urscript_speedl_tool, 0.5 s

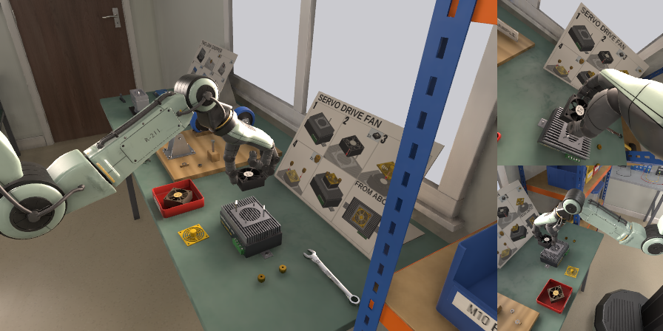R 3 443 718, 0 100 1, 91 0 41, 55, tips 20 17 149, 31 90 150, 8 91 150, -13 52 68. Camera 592, 0 50 86, 100 0 0

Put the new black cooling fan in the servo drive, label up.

speedl(in_tool([-0.075, -0.028, 0.037, -0.01, -0.01, -0.12]), a=5)
rq_move(167)
set_thumb([0.000, 0.000, 0.000])
set_index([0.000, 0.000, 0.000])
set_middle([0.000, 0.000, 0.000])
set_ring([0.000, 0.000, 0.000])
